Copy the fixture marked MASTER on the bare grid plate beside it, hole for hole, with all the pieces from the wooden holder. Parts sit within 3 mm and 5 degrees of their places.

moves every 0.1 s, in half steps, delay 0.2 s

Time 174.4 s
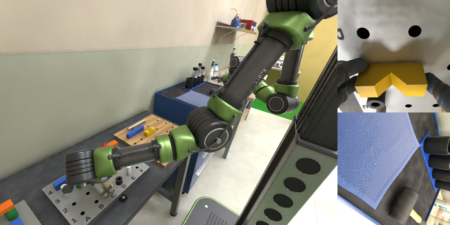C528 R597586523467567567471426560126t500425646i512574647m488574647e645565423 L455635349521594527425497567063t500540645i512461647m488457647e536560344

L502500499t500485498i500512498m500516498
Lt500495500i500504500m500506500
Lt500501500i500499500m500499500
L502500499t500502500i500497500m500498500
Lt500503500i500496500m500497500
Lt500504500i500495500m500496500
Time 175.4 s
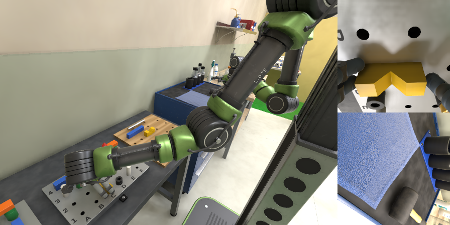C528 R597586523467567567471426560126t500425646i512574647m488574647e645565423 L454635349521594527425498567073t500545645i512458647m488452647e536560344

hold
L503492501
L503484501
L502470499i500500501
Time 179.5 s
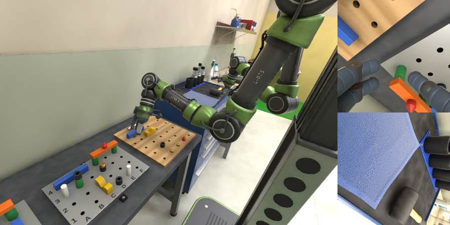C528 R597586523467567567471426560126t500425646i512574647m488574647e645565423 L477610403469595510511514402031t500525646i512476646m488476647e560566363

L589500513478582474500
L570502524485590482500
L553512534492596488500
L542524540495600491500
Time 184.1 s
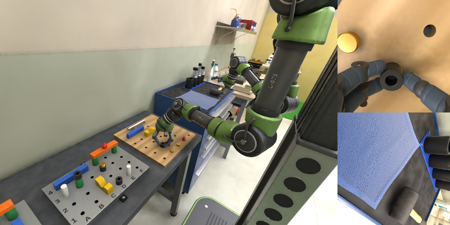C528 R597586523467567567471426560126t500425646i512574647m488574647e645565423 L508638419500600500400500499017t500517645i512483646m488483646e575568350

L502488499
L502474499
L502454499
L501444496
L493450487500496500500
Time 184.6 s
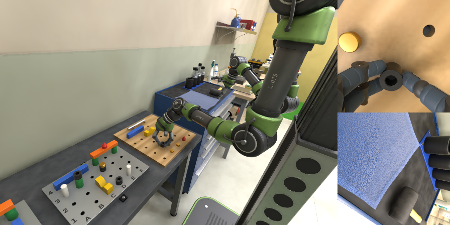C528 R597586523467567567471426560126t500425646i512574647m488574647e645565423 L508637419500600500400500498016t500516645i512483646m488483646e575567350

L481464477500492500500
L459482457500482500500
L440492439500474500500
L421498416499464498500
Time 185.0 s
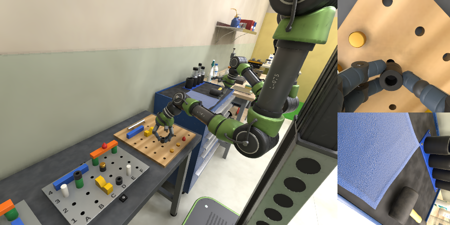C528 R597586523467567567471426560126t500425646i512574647m488574647e645565423 L507629417500600500400500497016t500516645i512483646m488483646e576567349

L410498403499458498500
L402498393499454498500
L398498392500452500500
L397498390500452500500
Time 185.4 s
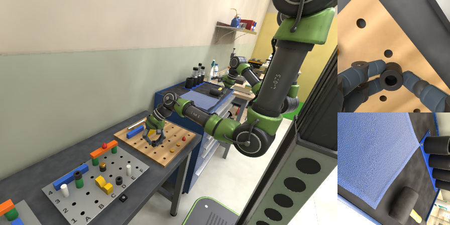C528 R597586523467567567471426560126t500425646i512574647m488574647e645565423 L495628405502600500402502478016t500516645i512483646m488483646e575568351

L400498393500454500500
L407498400500458500500
L418498413500462500500
L438498433498470501500
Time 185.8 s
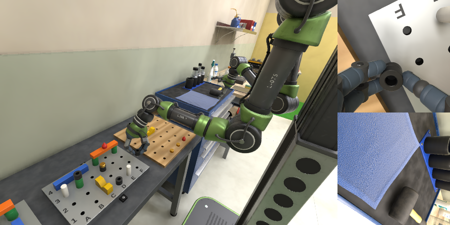C528 R597586523467567567471426560126t500425646i512574647m488574647e645565423 L477628387503600502412503452016t500516645i512483646m488483646e568567356

L459498455498480501500
L479496476498490501500
hold
hold
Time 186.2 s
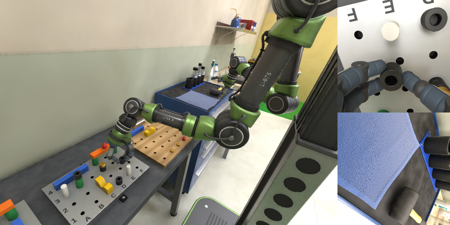C528 R597586523467567567471426560126t500425646i512574647m488574647e645565423 L465628374503600502424504436016t500516645i512483646m488483646e559566358

hold
L504506499
L504514499
L504520499
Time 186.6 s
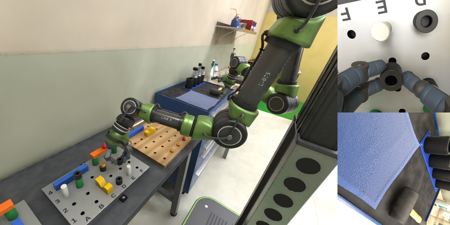C528 R597586523467567567471426560126t500425646i512574647m488574647e645565423 L464628373502600502424503435016t500516645i512483646m488483646e558566358

L502522499
L502520499
L502518499
L502516499
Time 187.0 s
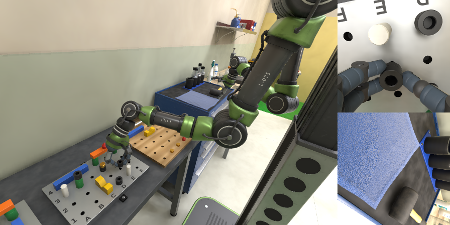C528 R597586523467567567471426560126t500425646i512574647m488574647e645565423 L464631373503600502424503435016t500516645i512483646m488483646e558566358

L502514499
L502514499
L502512499
L502508499
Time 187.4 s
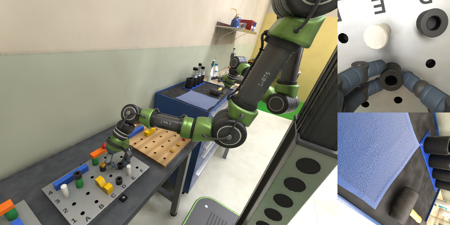C528 R597586523467567567471426560126t500425646i512574647m488574647e645565423 L464634373503600502424503435016t500516645i512483646m488483646e558566358

L502504499
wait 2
Lt500496499i500504499m500505499
L502498499t500499500i500500501m500501500
Lt500502500i500498500m500498500
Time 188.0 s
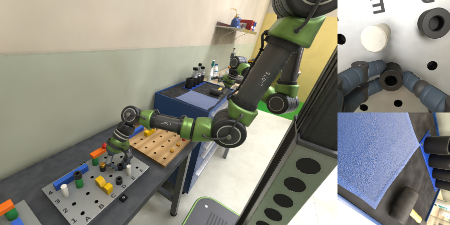C528 R597586523467567567471426560126t500425646i512574647m488574647e645565423 L464636373502600502424503435017t500517645i512482647m488483647e558566358

L502494499t500503500i500497500m500497500
L502488499t500504500i500496500m500496500
L502476499t500506500i500495500m500495500
L503466501
L505462509500504500500
L511470530500516500500t500502500
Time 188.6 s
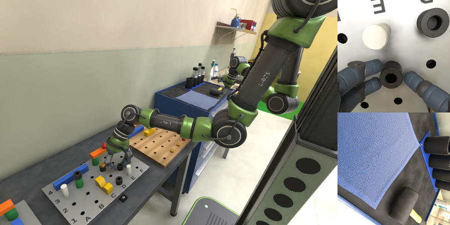C528 R597586523467567567471426560126t500425646i512574647m488574647e645565423 L464633373502600502424503435028t500522645i512478647m488478647e558566358

L520482557500530500500
L530492591501548502500
L542498619501562502500
L550498639501572502500
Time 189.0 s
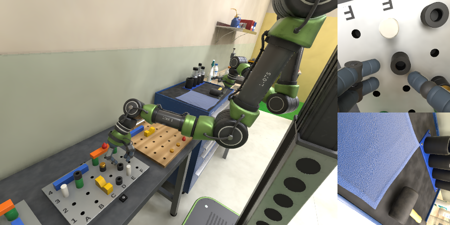C528 R597586523467567567471426560126t500425646i512574647m488574647e645565423 L466629377503600502419503441032t500525645i512476647m488476647e560567358

L552498647499576503500
L552498651501578502500
L552500651501580502500
L552500651503580501500
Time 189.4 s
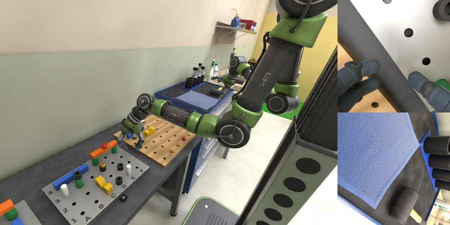C528 R597586523467567567471426560126t500425646i512574647m488574647e645565423 L473629399502600500403502477032t500525645i512476647m488476647e563567359

L553500649503578501500
L550498639503572501500
L544498622503564501500
L533498592502550499500
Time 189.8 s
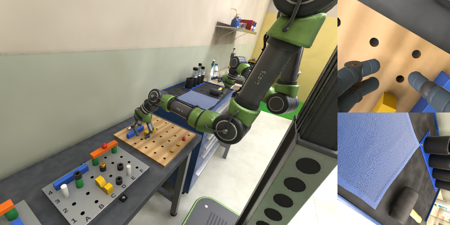C528 R597586523467567567471426560126t500425646i512574647m488574647e645565423 L482629425500600499403501523032t500525645i512476647m488476647e562566363

L522498562504534499500
L511498532504518499500
L505498513
hold
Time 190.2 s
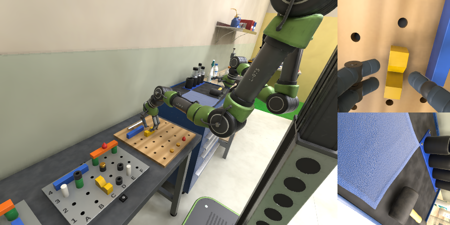C528 R597586524467567567471426560126t500425646i512574647m488574647e645565423 L488629443500600499415501553032t500525645i512476647m488476647e559565369

hold
hold
L501510497
L502522499
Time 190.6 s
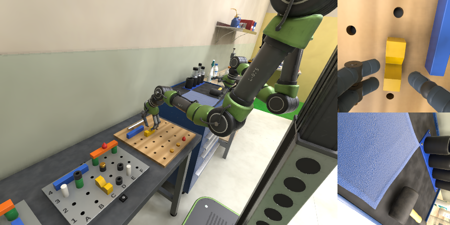C528 R597586523467567567471426560126t500425646i512574647m488574647e645565423 L489629445500600500417500556032t500525645i512476647m488476647e559565370

L502536499
L502544499
L503544497
L503536497
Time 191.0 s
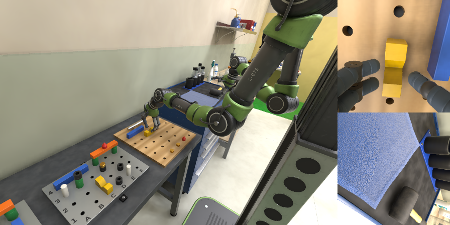C528 R597586523467567567471426560126t500425646i512574647m488574647e645565423 L489633445500600500417500556032t500525645i512476647m488476647e559565370

L501520497
hold
hold
hold
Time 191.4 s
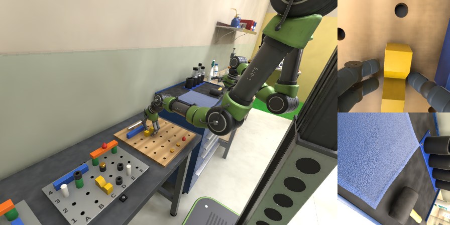C528 R597586523467567567471426560126t500425646i512574647m488574647e645565423 L489639445500600500417500556032t500525645i512476647m488476647e558565371

Lt500496500i500504500m500505500
L502500499t500495500i500505500
Li500505500m500505500
Lt500495500i500505500m500505500
Lt500501500i500505500m500505500
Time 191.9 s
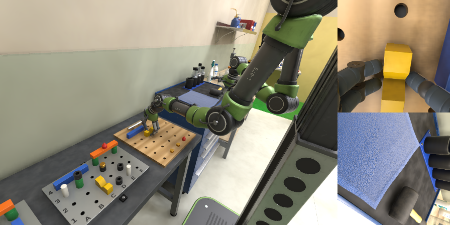C528 R597586523467567567471426560126t500425646i512574647m488574647e645565423 L489639445500600500417500556025t500522645i512480647m488480647e558565371

Lt500501500i500505500m500502500
Lt500494498i500503498m500504498
Lt500487496i500506497m500507497
Lt500483494i500510496m500511496
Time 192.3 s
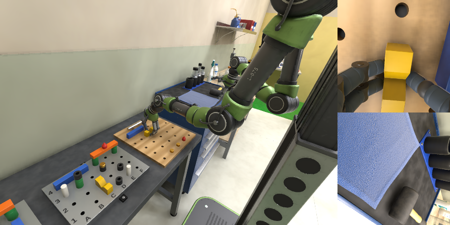C528 R597586523467567567471426560126t500425646i512574647m488574647e645565423 L489639445500600500417500556021t500521646i512483647m488483647e558565371

hold
Li500511496
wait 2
L501488497
L501472497
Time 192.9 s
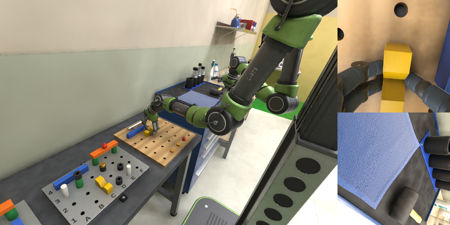C528 R597586523467567567471426560126t500425646i512574647m488574647e645565423 L489639445500600500417500556019t500519645i512483646m488483646e558565371

L500446500
L499428498
L497422486500496500500
L491432469500488500500
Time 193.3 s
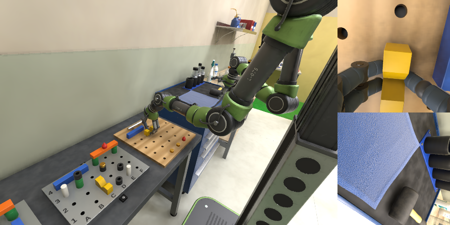C528 R597586524467567567471426560126t500425646i512574647m488574647e645565423 L489634445500600500417500556019t500519645i512483646m488483647e559565370

L478454440500476500500
L464476411500466500500
L453490381498456501500
L446496362497448499500
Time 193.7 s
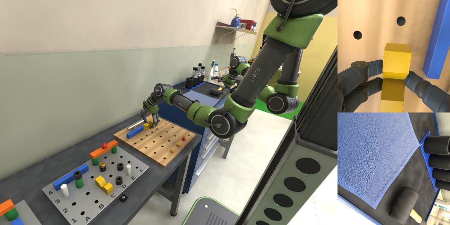C528 R597586524467567567471426560126t500425646i512574647m488574647e645565423 L487624441500600501414500551019t500519645i512483646m488483647e560566367

L442498351499444498500
L442496349500442500500
L442496349500442500500
L442496349498440501500
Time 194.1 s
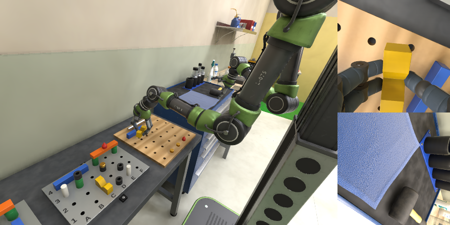C528 R597586523467567567471426560126t500425646i512574647m488574647e645565423 L478624419501600500403501524019t500519645i512483646m488483647e563567361

L441498347498440501500
L442498349498440501500
L442496349498442501500
L442496349497442499500
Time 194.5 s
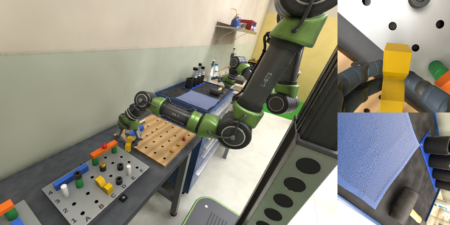C528 R597586523467567567471426560126t500425646i512574647m488574647e645565423 L468624393501600501401501489019t500519645i512483646m488483647e563567358

L441496347498442501500
L441498347500442500500
L441498347500442500500t500486495m500512496
L442500351498442501500
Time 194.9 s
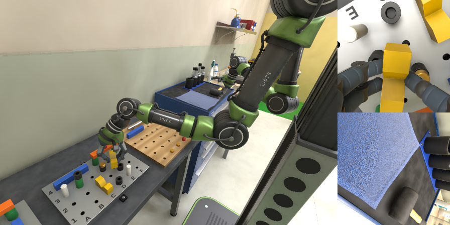C528 R597586523467567567471426560126t500425646i512574647m488574647e645565423 L458624367501600502410502456019t500519645i512483646m488483647e557566357

L446510360497446499500
L452518377498452501500
L464520407498464501500
L478516438498476501500
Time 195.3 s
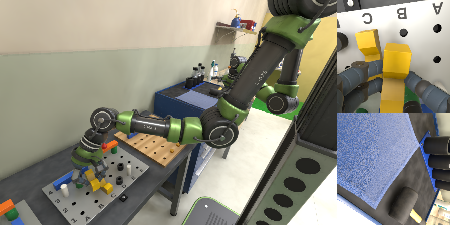C528 R597586523467567567471426560126t500425646i512574647m488574647e645565423 L446625339501600502433503426019t500519645i512483646m488483647e542562352

L489508468
L495500487498494501500
L501496497
hold
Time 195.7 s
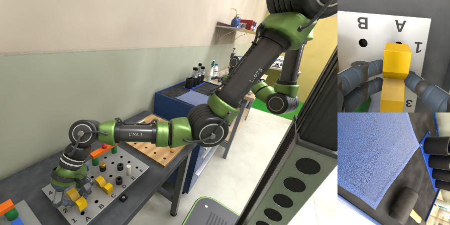C528 R596586523467567567471426560126t500425646i512574647m488574647e645565423 L442629329501600502443503418019t500519645i512483646m488483647e537560350

hold
hold
hold
hold
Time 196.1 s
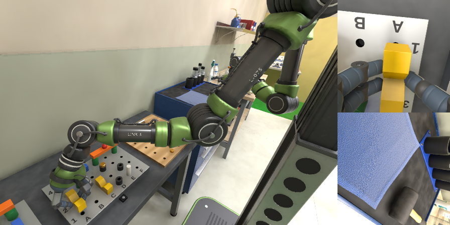C528 R597586523467567567471426560126t500425646i512574647m488574647e645565423 L442629329501600502444502417019t500519645i512483646m488483647e536560350

L503494501
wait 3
L505502502501500502500
L505508502
L505516502
L503516501
L503516501
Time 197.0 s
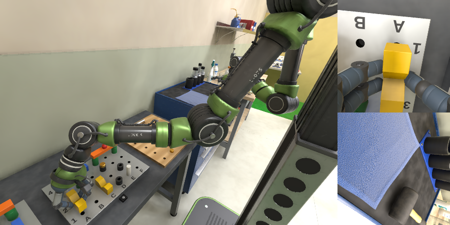C528 R597586523467567567471426560126t500425646i512574647m488574647e645565423 L442630329500600502444502417019t500519645i512483646m488483647e537560350

L502514499
L502514499
L502512499
L503512501
